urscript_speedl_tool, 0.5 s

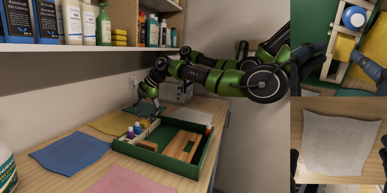R 217 257 980, 0 100 0, 37 0 93, 126, tips 0 -75 146, 12 74 147, -12 74 147. L 12 291 718, -2 100 1, -96 -3 30, 37, tips 0 27 145, 12 -27 146, -12 -27 147. Base. Camera 386, 1 27 96, 100 -2 0

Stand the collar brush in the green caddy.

speedl(in_tool([0.000, 0.000, 0.000, 0.00, 0.00, 0.00]), a=5) # right
rq_move(0) # right
set_thumb([0.000, 0.000, 0.000]) # right
set_index([0.000, 0.000, 0.000]) # right
set_middle([0.000, 0.000, 0.000]) # right
speedl(in_tool([0.069, -0.044, -0.016, -0.07, 0.03, -0.64]), a=5) # left
rq_move(178) # left
set_thumb([0.000, 0.002, 0.001]) # left
set_index([0.000, -0.002, 0.003]) # left
set_middle([0.000, -0.003, 0.001]) # left
set_base([0.000, 0.000, 0.000])
